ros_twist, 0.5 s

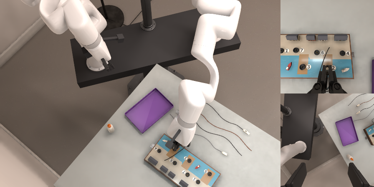R 322 -250 305, -1 19 -98, 99 14 2, 89. L 678 -54 83, 29 -35 -89, -78 -63 -1, 5. Camera 1040 -173 1419, -43 2 -90, 23 97 -9

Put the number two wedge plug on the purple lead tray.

right_twist: {linear: {x: 0.000, y: 0.000, z: 0.000}, angular: {x: 0.00, y: 0.00, z: 0.00}}
right_gripper: {position: 0.089}
left_twist: {linear: {x: -0.023, y: -0.019, z: 0.198}, angular: {x: -0.03, y: -0.02, z: -0.06}}
left_gripper: {position: 0.000}
